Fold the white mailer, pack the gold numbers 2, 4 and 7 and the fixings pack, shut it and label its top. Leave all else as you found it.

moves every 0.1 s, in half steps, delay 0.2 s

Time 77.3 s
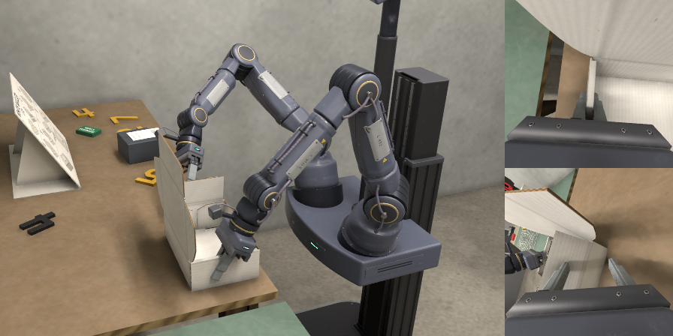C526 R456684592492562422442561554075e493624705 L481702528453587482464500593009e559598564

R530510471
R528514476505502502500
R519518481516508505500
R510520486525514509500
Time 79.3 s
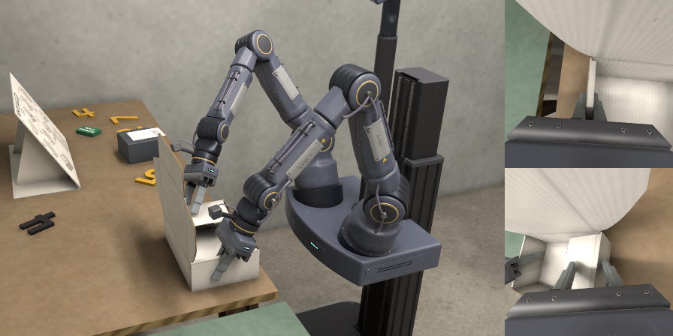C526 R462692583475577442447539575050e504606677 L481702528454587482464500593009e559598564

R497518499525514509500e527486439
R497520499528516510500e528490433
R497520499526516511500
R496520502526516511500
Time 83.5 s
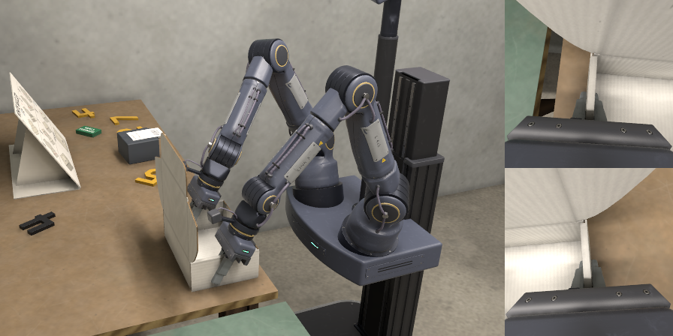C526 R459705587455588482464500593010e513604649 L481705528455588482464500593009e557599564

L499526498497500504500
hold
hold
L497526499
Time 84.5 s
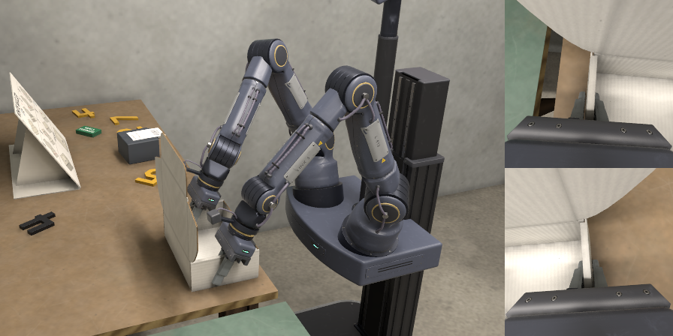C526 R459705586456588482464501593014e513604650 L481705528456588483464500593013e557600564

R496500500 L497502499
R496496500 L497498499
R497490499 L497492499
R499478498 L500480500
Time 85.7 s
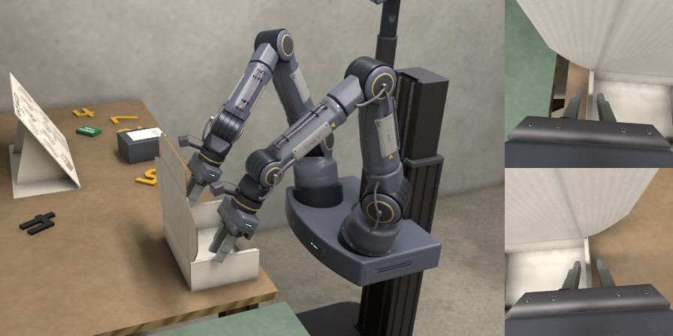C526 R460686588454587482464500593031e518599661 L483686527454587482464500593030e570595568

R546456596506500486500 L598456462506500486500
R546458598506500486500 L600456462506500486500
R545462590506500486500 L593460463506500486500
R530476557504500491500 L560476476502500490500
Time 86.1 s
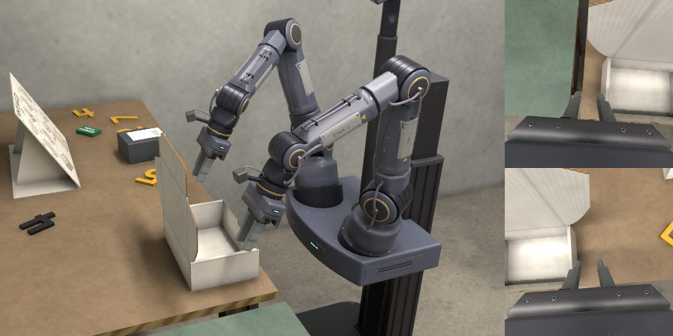C526 R467675605462591485464500593031e526595678 L500675520462591485464500593030e588593561

L524494490
R500504504 L503502501499500498500
hold
R496504509500502500540 L506502499500498500500
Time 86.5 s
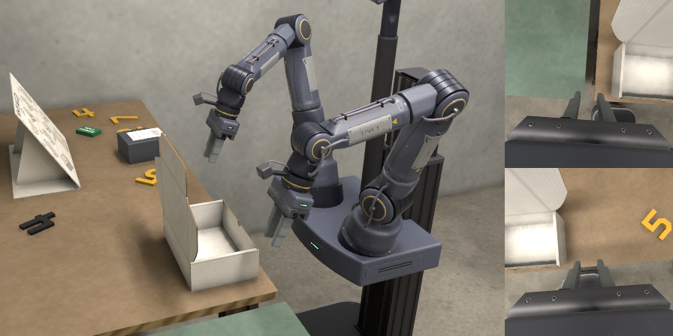C526 R473669618468594487464500593031e533595689 L513669515468594488464500593030e603598550

R475506551500514500540 L532502483500496500500
R452510597501528502540 L560500469500492500500e575544441
R440512624501536502540 L576498460500490500500e588554443
R439512625501536502540 L576498460500490500500
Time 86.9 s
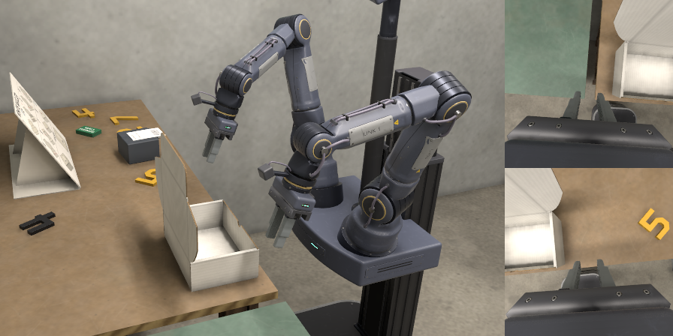C526 R471670622468594489467500594031e533595691 L516669514469594487463500593030e606599548

R437512630501538502540 L578500459500490500500
R438512627501538502500 L576500460500490500500
R438512627502538504500 L578500459499490498500
R440514626502536504500 L577500457499490498500e556534503
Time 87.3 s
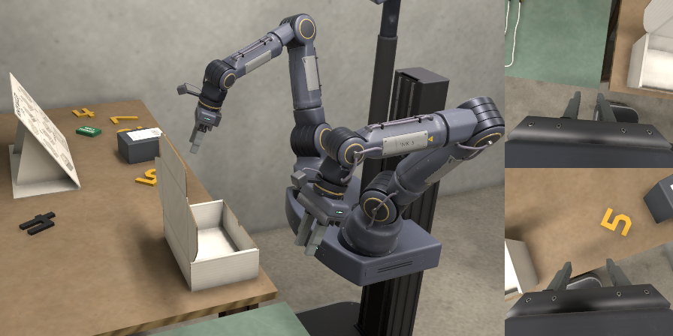C526 R458672647465594498493499600073e537596696 L532668505469594485456500590030e624610539

R441514625501536502500 L575500458500490500500e552534504
R440512624501536502500 L574500459500490500500e548532509
R438512627502536504500 L578500459500490500500e543528514
R440512626502536504500 L578500459499490498500e540526515
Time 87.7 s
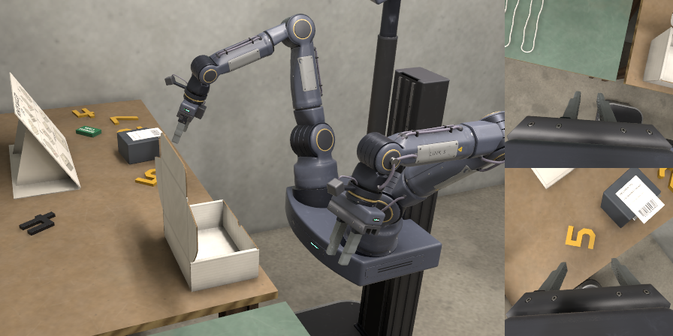C526 R445674674464593508519499598084e536596696 L548668497470594483450500587030e636617540

R440512626502538504500 L578500459500488500500
R440512624501536502500 L574500461500490500500
R440512624501536502500 L575498458499490498500
R440514626502536504500 L577498457499490498500
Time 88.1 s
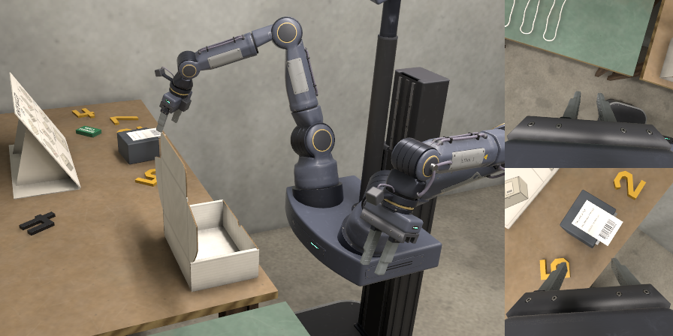C526 R432676700466592518545499589084e526598693 L564668488471594481443500582030e645623543

R440514626502536504500 L578500459502490499500e523520510
R440512626502536504500 L578500459500490500500e522522507
R440512626502536504500 L577500457500490500500e517518507
R444512617500534504500 L573500462500490500500e513512507
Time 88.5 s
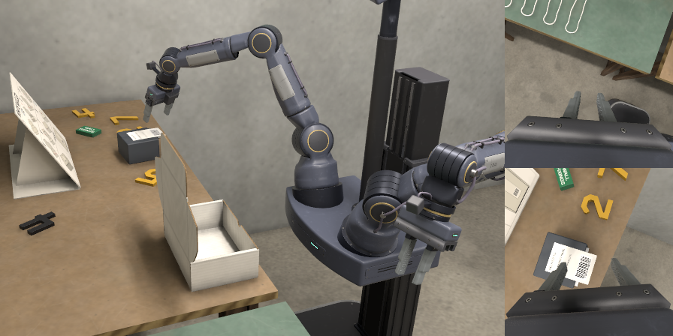C526 R420678726471592526566499575084e510605691 L580667480473594479438500578030e650627546

R465510572499522503500 L546500476e506506503
R485506528 L520502490499496498500e503502501
hold
hold
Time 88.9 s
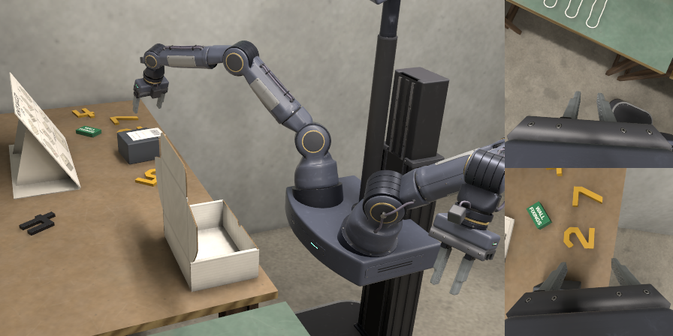C526 R410680748476592532581500559084e493619696 L593667473474594478433499575030e653630547

hold
hold
R500500500
R499500498 L499502498
hold
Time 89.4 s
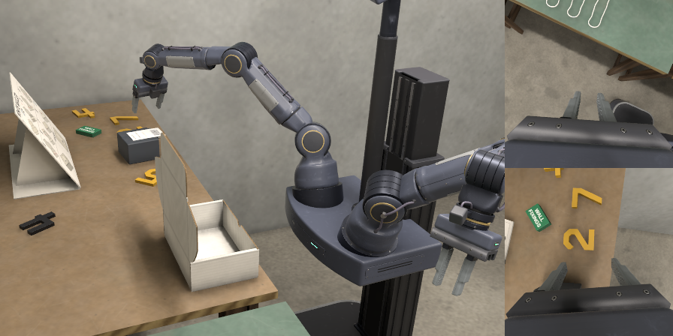C526 R409681749476591533581500558084e493619696 L594667472475594477433500574030e653630547

L500502500
hold
hold
B501498500
B506491500
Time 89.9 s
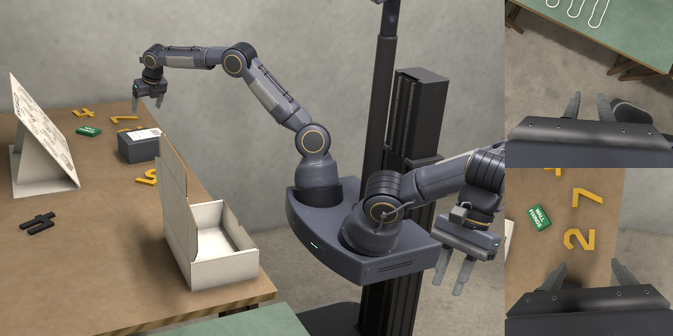C526 R409680748476591533581500558084e493619696 L593667472475594477433500574030e653630547

B513482499
B520472499
B526463499
B531455499
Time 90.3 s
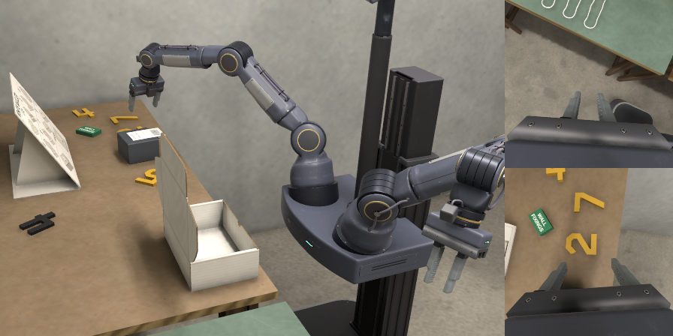C526 R404680752476591533581501558084e489619698 L588667475475594477433500574030e649630550

B534449498
B537446498
B538446498
B538446498
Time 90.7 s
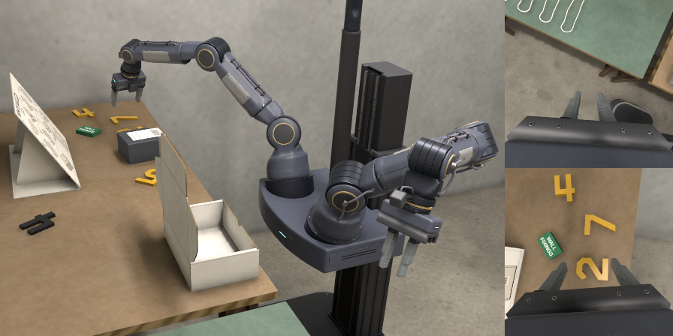C526 R385680766476591533582500558084e471619711 L568667488475594477433500574030e630630561

B537446498
B535448498
B531455498
B526463498
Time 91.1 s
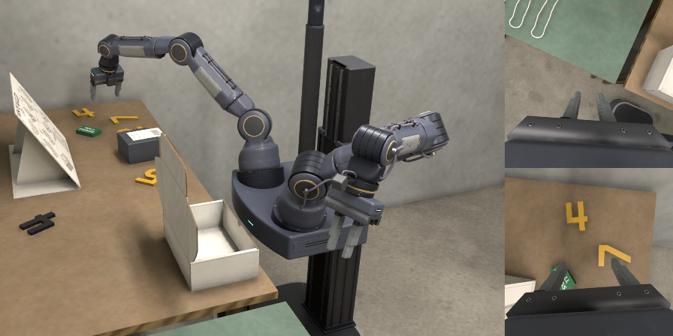C526 R365680780477591533582500557084e449619726 L547667501475594477433500575030e607630576

B520471499
B514480499
B507490500
hold
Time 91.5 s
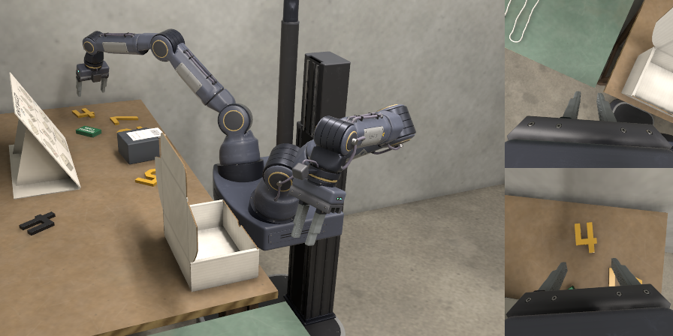C526 R348681792477592533582500557084e432619738 L528667513475594477434500575030e590630587

hold
hold
hold
R487536518
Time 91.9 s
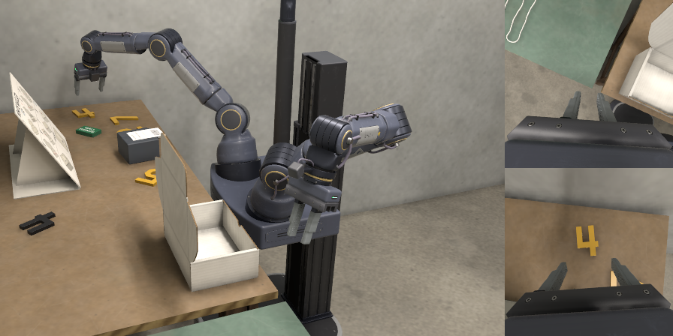C526 R347680793477591533582500557084e430619739 L527667514475594477434500575030e587630588

R473570534
R469592543
R473584539
R476576533502498499500
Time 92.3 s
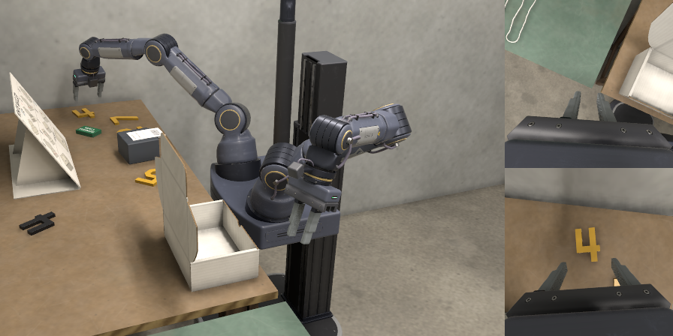C526 R344687797477592533582500557084e426624741 L527667514475594477434500575030e587630588

R480564526
R486550521
R492538515
R495522507
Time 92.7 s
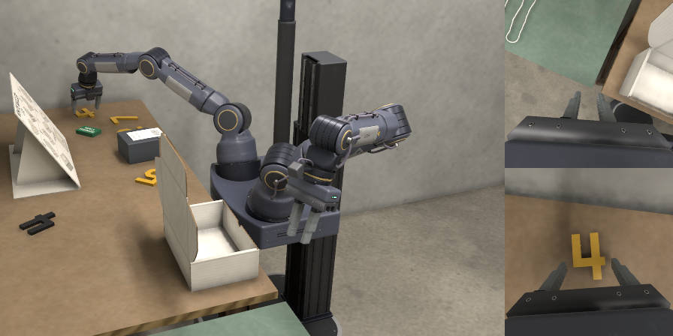C526 R338704804477592533582499557084e419637746 L527667514475594477434500575030e587630588

hold
hold
hold
R502502499501500502460
R502502499501500502460
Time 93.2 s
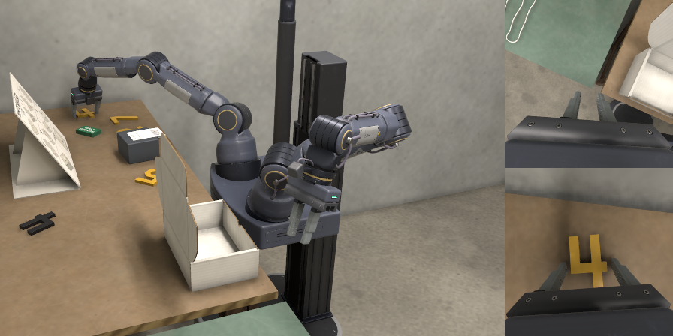C526 R337708806477591533582499557084e418642748 L527667514475594477434500575030e587630588

R500500500500500500460
R501500502
R501502502500500500460
R503502501500500500490
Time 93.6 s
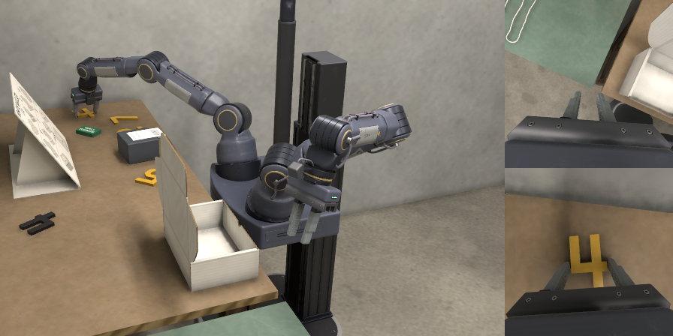C526 R337708805477591534582500557068e418641747 L527667514475594477434500575030e587630588

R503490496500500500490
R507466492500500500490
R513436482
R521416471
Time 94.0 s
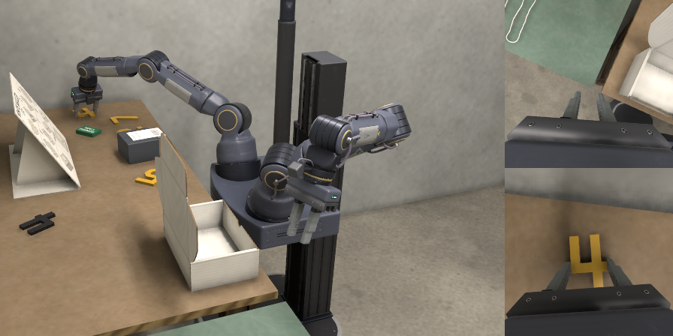C526 R338706805477591534582500557067e418641747 L527667514475594477434500575030e587630588

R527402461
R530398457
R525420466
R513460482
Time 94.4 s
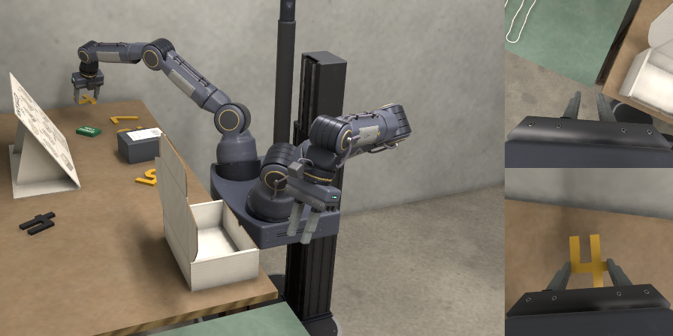C526 R342688799476591534582500558067e423629743 L527667514475594477434500575030e587630588

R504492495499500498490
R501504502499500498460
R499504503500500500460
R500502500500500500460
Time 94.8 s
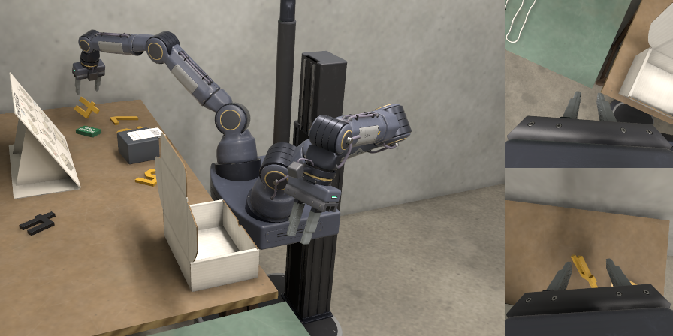C526 R344680795477591533582500558058e428622740 L527667514475594477434500575030e587630588

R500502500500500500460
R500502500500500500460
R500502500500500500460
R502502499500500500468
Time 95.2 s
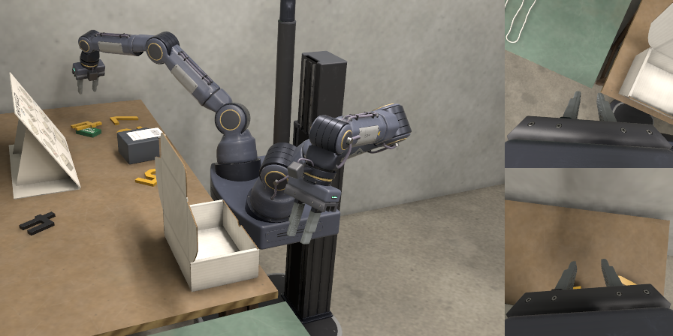C526 R344680795477591534582500557039e427622741 L527667514475594477434500575030e587630588

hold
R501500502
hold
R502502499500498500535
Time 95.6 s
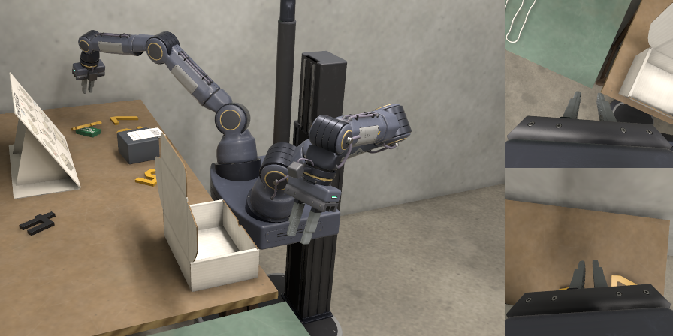C526 R344681795477591534582499557013e428622741 L527667514475594477434500575030e587630588

R504504487495478498500
R508506473487454498500
R512506467484440499500
R515506463483434498500
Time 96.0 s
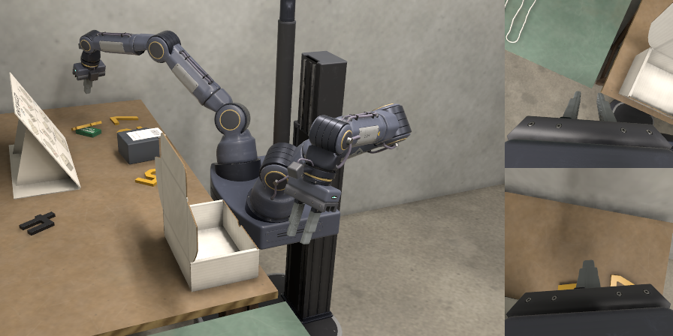C526 R345681794475592529575500566000e429621741 L527667514475594477434500575030e587630588

R516506462483432498500
R516508462483432498500
R516508462483432498500
R516506462483432498500
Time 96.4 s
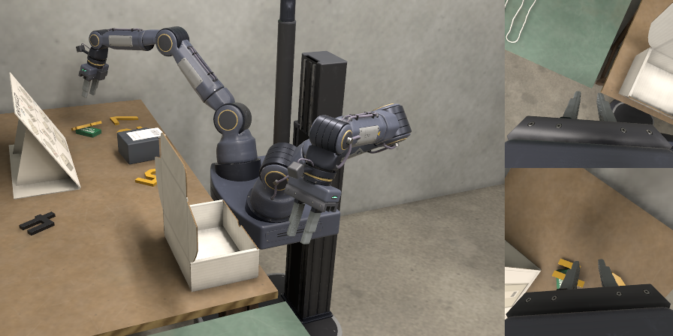C526 R348682786468595504538509592035e435618748 L527667514475594477434500575030e587630588

R519506463483434498500
R520508465483436498500
R522506464483434498500
R522506464483432498500
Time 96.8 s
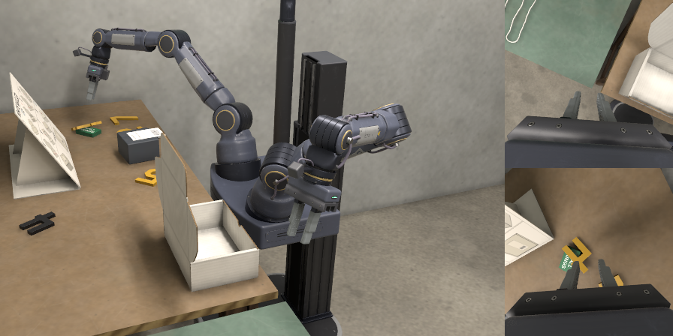C526 R351683779473594481497519598035e436622754 L527667514475594477434500575030e587630588

R522506468486440498500
R520510474487448498500
R515512481490462498500
R508514489495478498500
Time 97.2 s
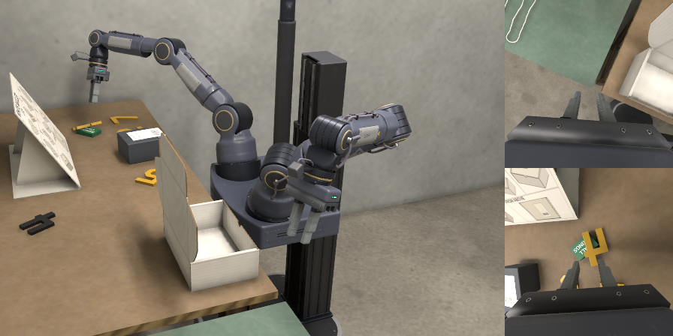C526 R356684771490591460451531581035e431630758 L527667514475594477434500575030e587630588

R503514494497490499500
R501516497
R500512500
hold
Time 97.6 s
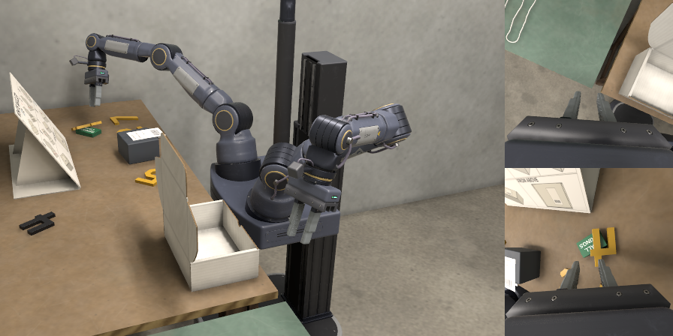C526 R357686769497589455439534572035e428635759 L527667514475594477434500575030e587630588

hold
R502502499
hold
hold
R500532500
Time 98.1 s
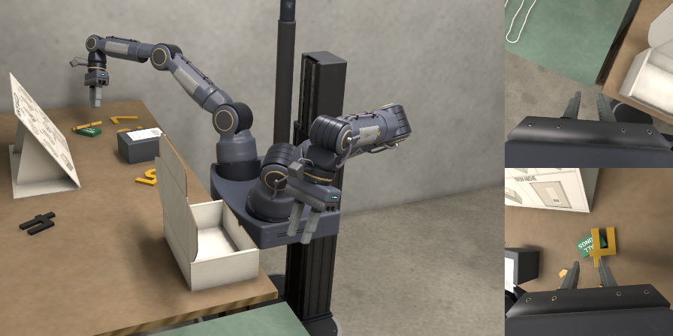C526 R357688769497589455440534572035e428635759 L527667514475594477434500575030e587630588

R501562502
R503570501
R503558501
R502544499
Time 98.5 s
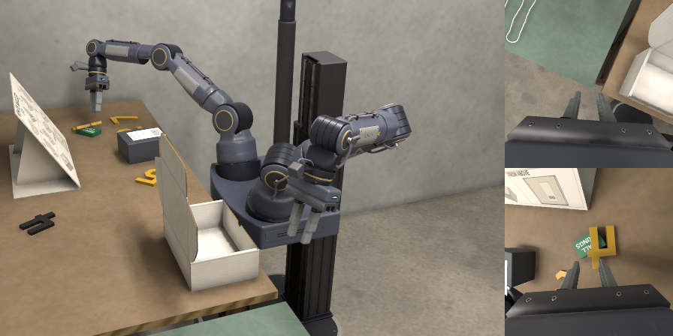C526 R357694769497589455440534572035e428636760 L527667514475594477434500575030e587630588

R500532500
R500516500
hold
hold
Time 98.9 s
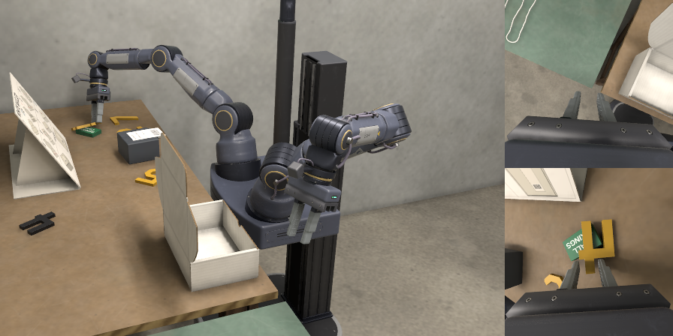C526 R357703769497589455440534572035e428638761 L527667514475594477434500575030e587630588

R500500500500502500465
hold
hold
hold
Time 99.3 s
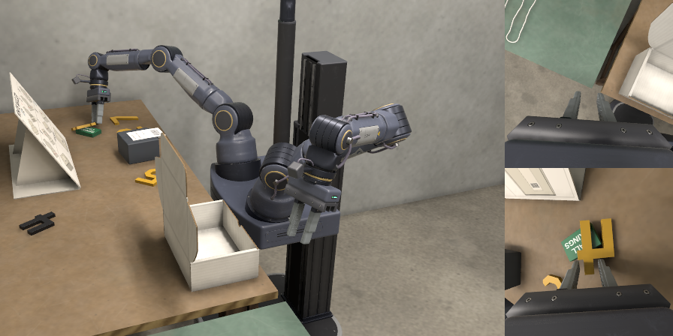C526 R358704769497589455440534572035e428638761 L527667514475594477434500575030e587630588

hold
hold
R500500500
R501490502503500501500
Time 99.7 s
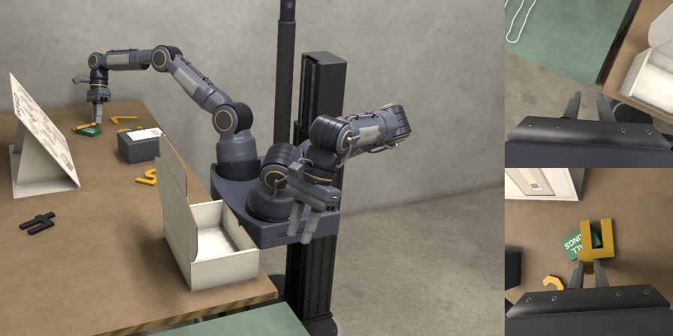C526 R358704769497589455440534572017e428637761 L527667514475594477434500575030e587630588

R504476503504500503500
R510460506508500507500
R514452510514498513500
R521442514521498518500
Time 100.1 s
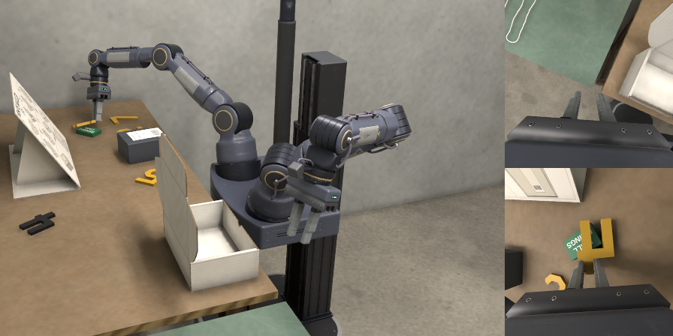C526 R358700769496590457440532573017e429636760 L527667514475594477434500575030e587630588

R523438517525500521500
R526434520527500522500
R524438519525500518500
R515458512515500512500
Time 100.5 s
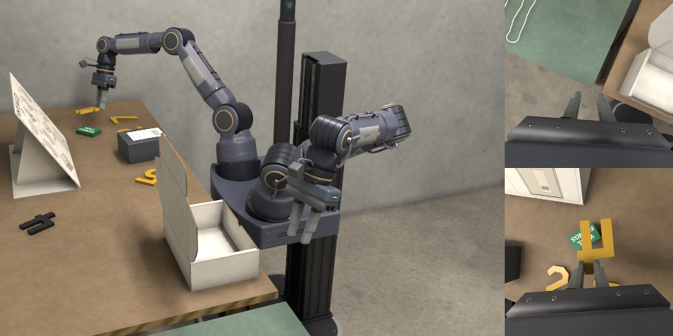C526 R362688773483594471437512576017e439621757 L527667514475594477434500575030e587630588

hold
R500504500501500502500
R500502500
hold
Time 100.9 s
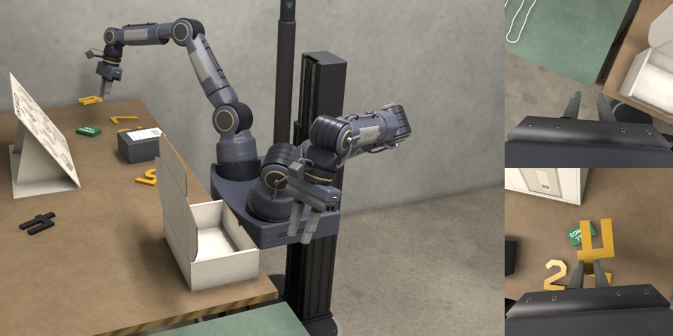C526 R365681775477595480436500577017e448612754 L527667514475594477434500575030e587630588

hold
hold
R500502500
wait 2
R530500453500492500500
R559498406500486500500
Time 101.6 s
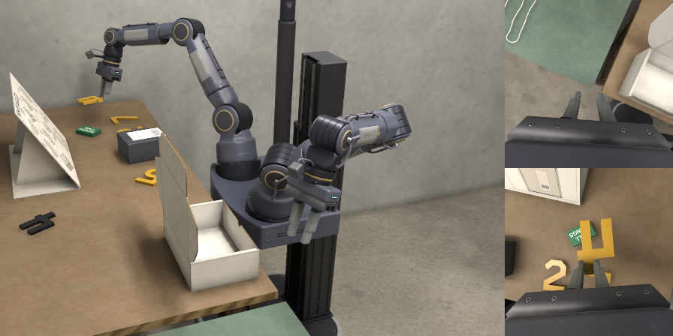C526 R364681775476595480436500577017e448612754 L527667514475594477434500575030e587630588

R577492379500484500500
R577494379499484498500
R575496380499482498500
R574496382500482500500
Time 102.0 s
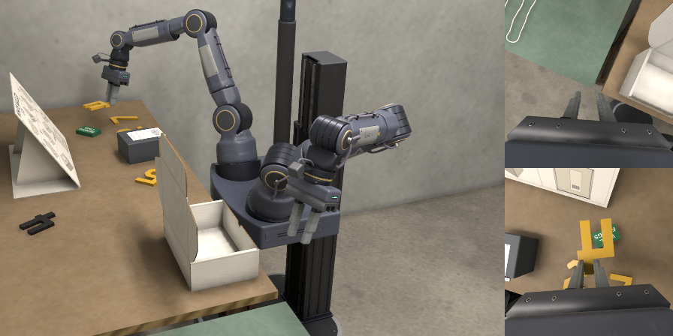C526 R376680756478595478430500571017e459604748 L527667514475594477434500575030e587630588

R575496384500482500500
R574494382499482498500
R572496383499484498500
R574496382499484498500
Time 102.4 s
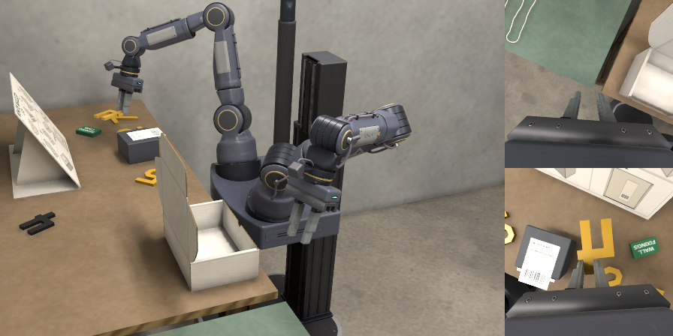C526 R392679732480595476421499561017e475597743 L527667514475594477434500575030e587630588

R576496381497484499500
R573496385497482499500
R574496382500482500500
R574494382500482500500
